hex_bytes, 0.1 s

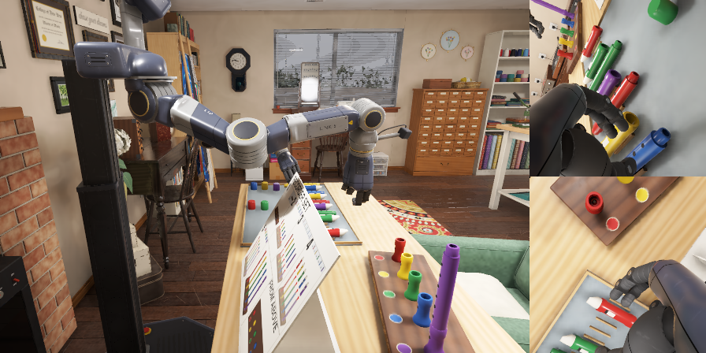R 265 300 878, 3 64 77, -4 77 -63, 54, tips 15 12 124, 24 81 126, 6 81 125, -10 40 66, -21 39 60. L 119 432 1330, 42 90 -6, -2 7 100, 29, tips 15 -25 124, 24 -69 125, 6 -69 125, -10 -40 66, -21 -39 60. Base. Camera 496, 0 29 96, 100 1 0

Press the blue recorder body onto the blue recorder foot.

80080080080080080070680080080080080080080080080080080080080080080083380E85480C805819B27800800800800800800800800800800800800800800800800800800
